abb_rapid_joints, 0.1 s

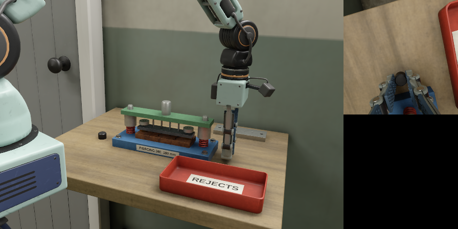R joints 8 42 -13 99 13 40 44, 517 -164 30, 0 -1 -100, -95 -31 0, 23. Torso joints 382. Base. Camera -134 -499 355, 74 59 -31, 63 -77 3
MoveAbsJ [8.4,41.7,-13.2,99.1,12.7,40.4,44.0], vmax, fine, tool0;
g_MoveTo 22.8;
Set_torso [382.5];
Set_base [0.0,0.0,0.0];

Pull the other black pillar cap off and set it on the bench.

MoveAbsJ [8.5,42.3,-13.0,99.2,12.9,39.6,43.8], vmax, fine, tool0;
g_MoveTo 0.0;
